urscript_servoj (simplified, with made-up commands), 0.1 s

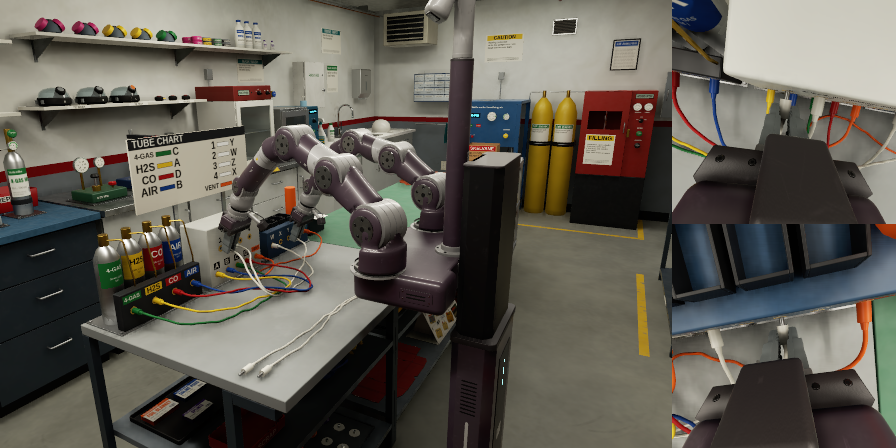R joints 13 56 9 71 16 20 -26, 644 -302 64, 42 0 -91, -1 -100 0, 14. L joints -14 51 4 74 -10 28 22, 643 63 135, 41 -2 -91, 0 -100 2, 14. Torso joints 755. Base. Camera -385 1137 623, 49 -83 -28, -86 -50 -2
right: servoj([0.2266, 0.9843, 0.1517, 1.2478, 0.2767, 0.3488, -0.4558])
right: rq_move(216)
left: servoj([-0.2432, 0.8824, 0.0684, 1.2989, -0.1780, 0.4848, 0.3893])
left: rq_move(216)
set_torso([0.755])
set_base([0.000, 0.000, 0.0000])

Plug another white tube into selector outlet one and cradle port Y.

right: servoj([0.2222, 1.0173, 0.1329, 1.2074, 0.2550, 0.3705, -0.4304])
right: rq_move(255)
left: servoj([-0.2402, 0.9131, 0.0551, 1.2568, -0.1697, 0.5058, 0.3781])
left: rq_move(254)
set_base([0.000, 0.000, 0.0001])
